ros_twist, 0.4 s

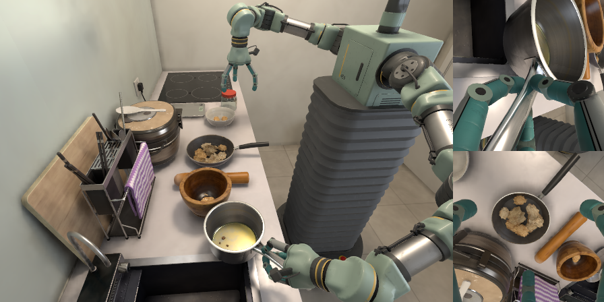R 516 -85 324, 1 0 -100, -8 100 0, 122, tips 0 -69 147, 60 35 147, -60 35 147. L 496 522 108, 52 -61 -60, 38 -47 80, 5, tips 0 11 145, 7 -8 145, -6 -9 144. Camera 622 831 689, -5 -79 -61, -100 7 0

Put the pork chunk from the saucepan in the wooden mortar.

right_twist: {linear: {x: 0.008, y: 0.046, z: -0.039}, angular: {x: 0.00, y: -0.09, z: 0.67}}
right_gripper: {position: 0.092}
right_thumb: {thumb_x: 0.000, thumb_y: 0.020, thumb_z: 0.001}
right_index: {index_x: -0.037, index_y: -0.021, index_z: 0.001}
right_middle: {middle_x: 0.037, middle_y: -0.021, middle_z: 0.001}
left_twist: {linear: {x: 0.121, y: 0.035, z: 0.041}, angular: {x: -0.03, y: 0.01, z: 0.56}}
left_gripper: {position: 0.017}
left_thumb: {thumb_x: 0.000, thumb_y: 0.000, thumb_z: 0.000}
left_index: {index_x: 0.000, index_y: 0.000, index_z: 0.000}
left_middle: {middle_x: -0.003, middle_y: 0.002, middle_z: 0.001}
